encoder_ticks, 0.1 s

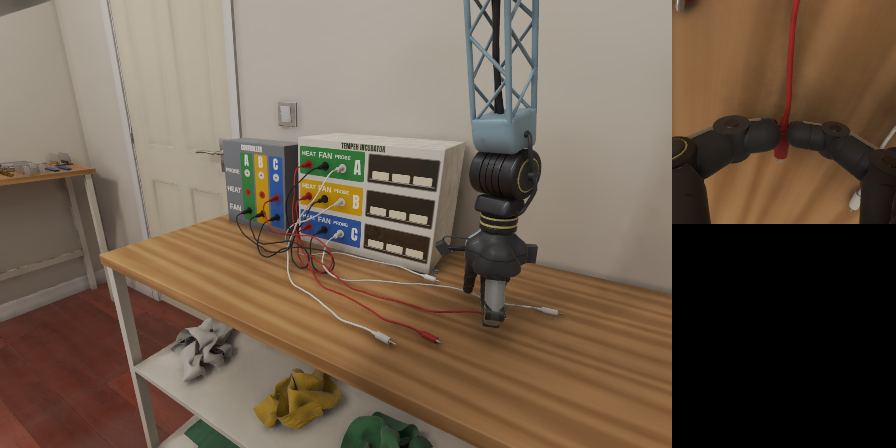R joints 22 75 -5 90 5 12 -41, 657 -298 852, 2 -7 -100, 97 23 0, 4, tips 0 -15 157, 30 107 170, 0 12 159, -30 107 171. Torso joints 836. Camera 39 -326 1222, 81 49 -33, 53 -85 3
2295,2905,1996,3071,2104,2189,1581,4,0,-15,157,30,107,170,0,12,159,-30,107,171,836

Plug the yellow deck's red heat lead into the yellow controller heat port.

2291,2898,1993,3075,2104,2196,1583,0,0,5,144,30,99,175,0,-20,135,-30,106,171,836
